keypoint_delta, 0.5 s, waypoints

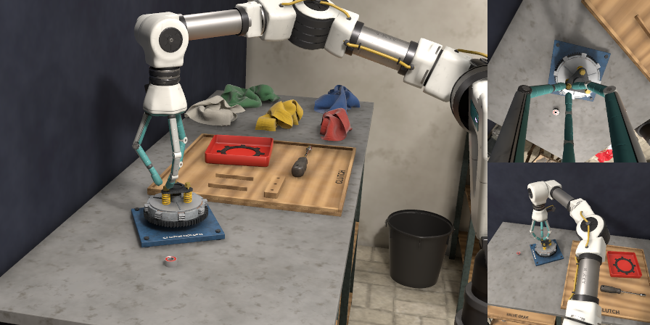R -146 496 1270, 0 100 0, 100 0 -3, 16, tips 0 -14 199, 12 7 199, -13 7 200. Base. Camera 609, 1 34 94, 100 -2 0

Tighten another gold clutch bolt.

R499500499522501464480501540t500500500i500500500m500500500
